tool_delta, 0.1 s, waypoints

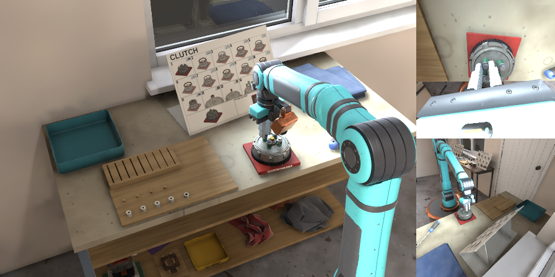R 164 1005 1204, 0 100 0, 81 0 58, 16. Camera 1103, -2 65 76, 100 2 0

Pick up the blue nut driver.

R500501499500500500498
